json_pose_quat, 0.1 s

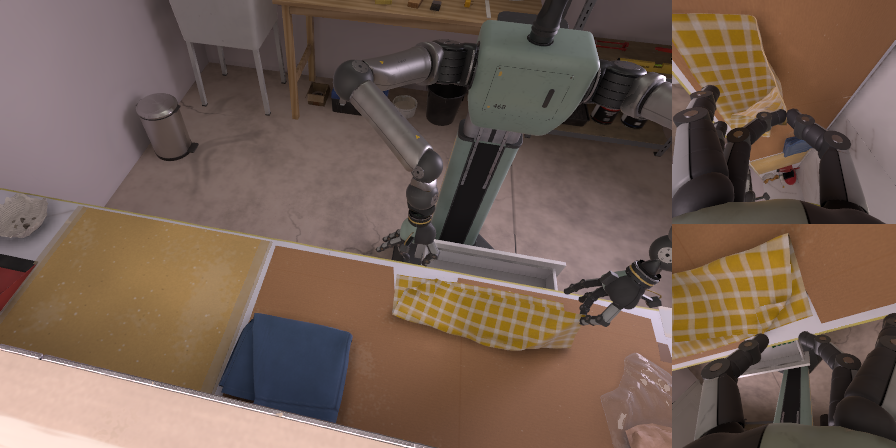R 556 -211 989, 13 10 -99, -25 -96 -13, 34, tips 0 -27 145, 23 103 129, 0 25 146, -23 102 130. L 668 199 1050, 29 -37 -89, 95 1 30, 0, tips 0 10 145, 23 -78 145, 0 -3 144, -23 -78 145. Base. Camera 1230 -285 1979, -59 -14 -79, -23 97 1
{"right": {"position": [0.556, -0.211, 0.989], "rotation": [0.060, -0.988, 0.128, -0.059], "gripper": 0.034, "thumb": [0.000, -0.027, 0.145], "index": [0.023, 0.103, 0.129], "middle": [0.000, 0.025, 0.146], "ring": [-0.023, 0.102, 0.130]}, "left": {"position": [0.668, 0.199, 1.050], "rotation": [0.238, 0.703, 0.670, -0.023], "gripper": 0.000, "thumb": [0.000, 0.010, 0.145], "index": [0.023, -0.078, 0.145], "middle": [0.000, -0.003, 0.144], "ring": [-0.023, -0.078, 0.145]}, "base": [0.000, 0.000, 0.000]}

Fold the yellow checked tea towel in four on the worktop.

{"right": {"position": [0.555, -0.211, 0.988], "thumb": [0.000, -0.028, 0.145], "middle": [0.000, 0.026, 0.146]}, "left": {"position": [0.667, 0.201, 1.044], "rotation": [0.236, 0.701, 0.672, -0.024], "thumb": [0.000, 0.000, 0.140], "middle": [0.000, 0.008, 0.138]}}
